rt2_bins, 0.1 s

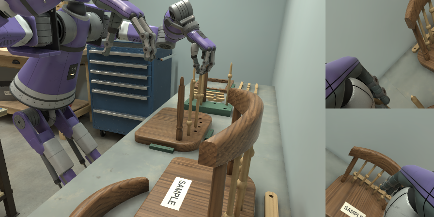R 487 -337 368, 0 0 -100, 100 -1 0, 96, tips 15 -12 123, 21 106 124, 4 106 125, -13 107 122. L 591 12 272, 0 0 -100, -96 27 0, 1, tips 16 -38 124, 24 -53 126, 6 -54 125, -11 -42 58. Base. Camera 761 -858 448, -31 88 -35, 94 34 2

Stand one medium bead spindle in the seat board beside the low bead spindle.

0 128 128 128 128 128 128 0 128 128 128 128 128 128 128 128 128 128 128 128 129 127 127 128 128 128 255 128 128 128 128 128 128 128 128 128 128 128 128 128 128 128
